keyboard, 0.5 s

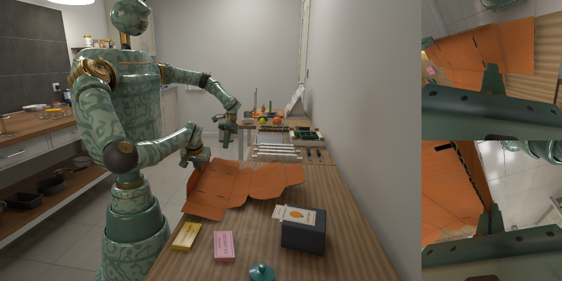R -63 417 1016, 6 86 51, -97 -6 22, 3. L 60 388 1224, -20 87 -45, 58 48 66, 0. Base. Camera 500, -1 28 96, 100 3 0

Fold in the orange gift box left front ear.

R> d22 f27 s5 l3 x2 L> a65 f28 s9 k3 q21 j9
